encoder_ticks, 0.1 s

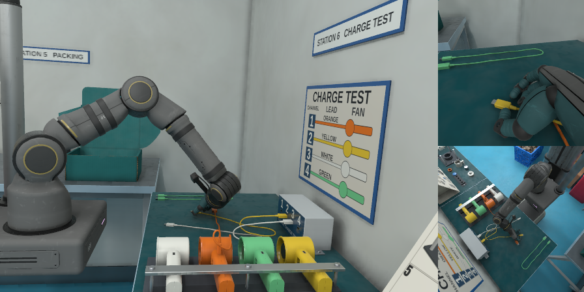R joints -22 51 -22 94 -102 -76 97, 440 203 6, -57 39 -72, 57 82 0, 11, tips 15 22 90, 14 56 92, 5 37 62. Torso joints 445. Base. Camera 345 -799 356, 15 98 -14, 99 -14 5
1800,2624,1801,3113,890,1187,3154,11,15,22,90,14,56,92,5,37,62,445,0,0,2048

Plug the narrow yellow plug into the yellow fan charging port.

1801,2636,1805,3111,896,1193,3145,11,15,23,90,14,56,92,5,37,62,445,0,0,2048
